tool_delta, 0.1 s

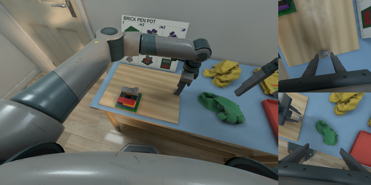R 437 333 214, 0 100 0, 100 0 -7, 128. L 231 519 363, 0 100 0, 37 0 93, 48. Camera 569, 0 84 55, 100 0 0

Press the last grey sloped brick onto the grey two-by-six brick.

R500500500500500500500 L500500513500499499500
